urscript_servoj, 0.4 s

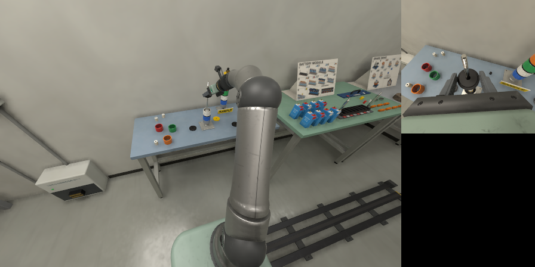R joints 22 32 3 79 51 42 105, 742 -126 1002, 70 32 -64, 42 -91 0, 52. Torso joints 380. Base. Camera 12 128 1396, 70 -20 -69, -27 -96 0
servoj([0.3786, 0.5517, 0.0457, 1.3723, 0.8881, 0.7383, 1.8261])
rq_move(135)
set_torso([0.380])
set_base([0.000, 0.000, 0.0000])

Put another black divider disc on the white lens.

servoj([0.4360, 0.6324, 0.1301, 1.4868, 1.0181, 0.6000, 1.6049])
rq_move(157)
